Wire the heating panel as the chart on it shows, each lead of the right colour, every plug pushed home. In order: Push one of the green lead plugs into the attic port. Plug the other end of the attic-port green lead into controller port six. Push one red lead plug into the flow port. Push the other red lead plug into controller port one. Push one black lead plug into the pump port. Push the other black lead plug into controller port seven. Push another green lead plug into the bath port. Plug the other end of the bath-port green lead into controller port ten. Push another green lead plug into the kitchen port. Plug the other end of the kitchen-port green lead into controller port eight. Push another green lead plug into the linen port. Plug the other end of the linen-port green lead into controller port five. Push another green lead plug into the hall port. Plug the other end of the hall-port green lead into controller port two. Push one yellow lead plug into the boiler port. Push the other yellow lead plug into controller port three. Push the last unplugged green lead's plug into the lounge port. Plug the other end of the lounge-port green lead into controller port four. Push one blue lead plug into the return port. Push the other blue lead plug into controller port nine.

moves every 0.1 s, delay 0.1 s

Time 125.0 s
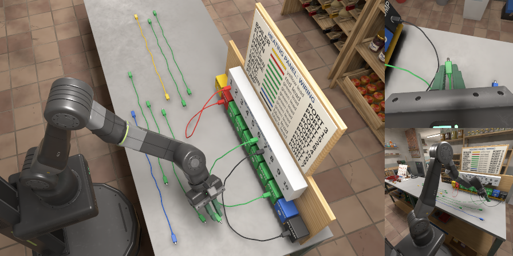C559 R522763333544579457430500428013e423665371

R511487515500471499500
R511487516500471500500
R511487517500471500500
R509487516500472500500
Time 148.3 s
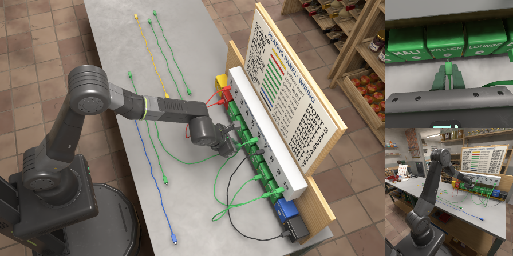C559 R543774399558579520533500405013e434673387

R505499502
R505499502
R507498502501500499500
R508499503501500498500
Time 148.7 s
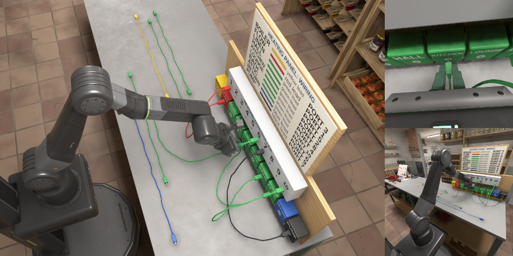C559 R545774400558579520533500406013e435674387

R509499503
hold
hold
hold
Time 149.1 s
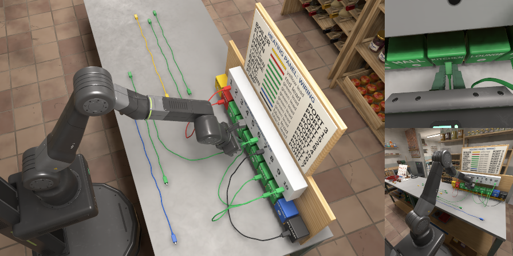C559 R546774401558579520533500406013e436674387

hold
R502499500
R500499500500500499513
R500499500500500500500
R500499500
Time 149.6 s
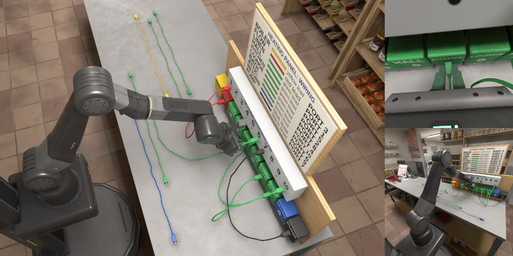C559 R546774401558579520533501405013e436674387

hold
R498498499
R494492498
R490484497
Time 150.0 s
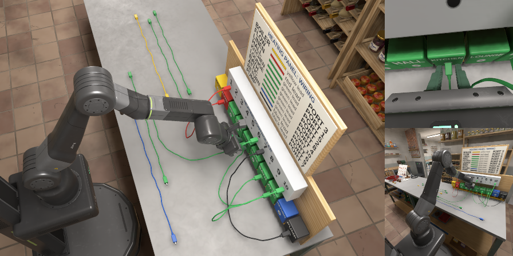C559 R546773400558579521533501405026e435673387

R483473494
R476463492
R467456493499498500500
R460456498499494501500
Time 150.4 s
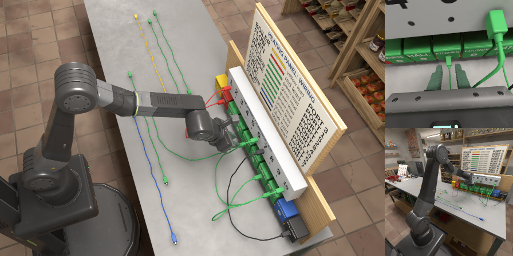C559 R536758398558579521534500406026e421665383

R454466513499487502500
R449479528499479503500
R447489539498474504500
R447494544497472504500
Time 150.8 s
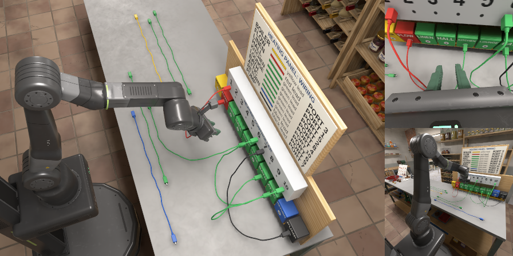C559 R515747407548581534558500419026e404657381

R448499545497471504500
R447502544497470504500
R449509544497470503500
R450515545497471502500
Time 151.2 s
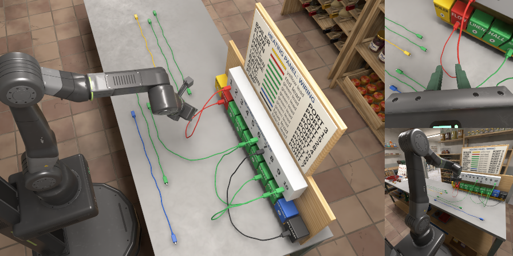C559 R493748426527585546587499450026e396655382

R451519544496471502500
R451520543496471502500
R452521543496471502500
R452521542496471501500
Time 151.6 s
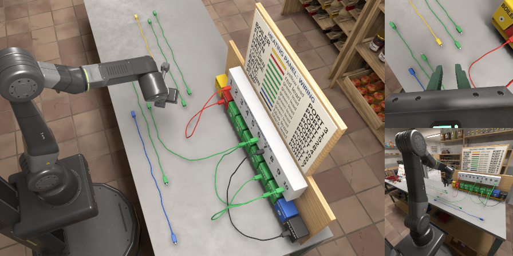C559 R472757445505588547600499491026e396656387

R453524541496471500500
R457528537496473500500
R470534526497479500500
R483538514498486500500
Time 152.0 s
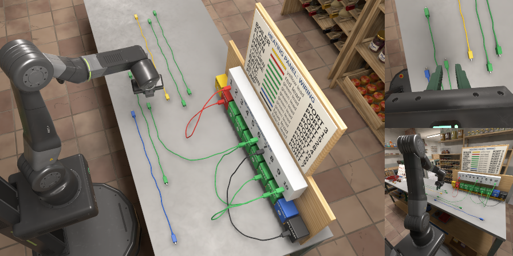C559 R455769460489591540596499529026e399659397

R492534505499492500500
R497525501500496500500
R499512499
hold
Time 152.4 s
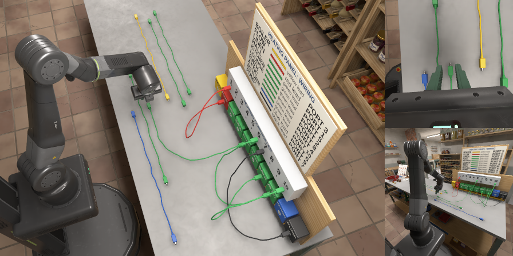C559 R453780462485591538593500536026e404662403

R499499499
hold
R500501499
R501506497
R502512495500502500500
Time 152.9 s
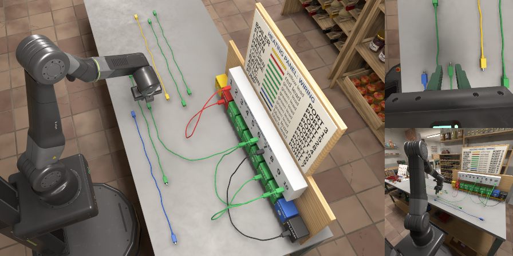C559 R453781461486591538593500536026e405662404

R502517494500503500500
R501519495500502500500
R501518496
R500515498500501500500
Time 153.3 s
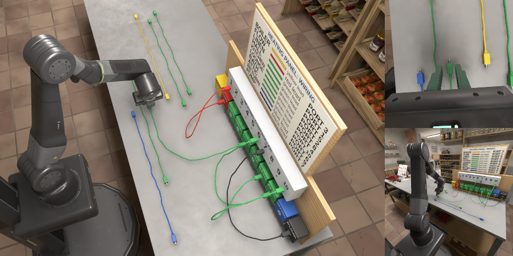C559 R454789459486591538594500533026e409665406

R500510499
R499506499
hold
hold
